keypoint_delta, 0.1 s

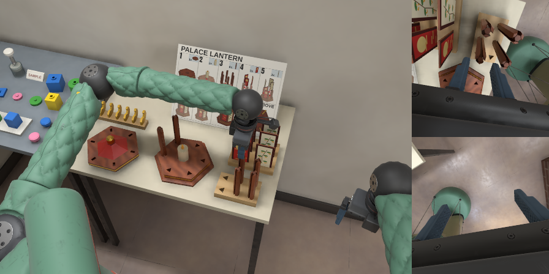R 363 896 435, 0 100 0, 87 0 -50, 110. L 100 1026 780, -1 100 0, -30 -1 -95, 36. Base. Camera 1236, -1 78 63, 100 2 0

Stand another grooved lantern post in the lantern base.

R501500500499500499499501499 L499514498502501502502500502
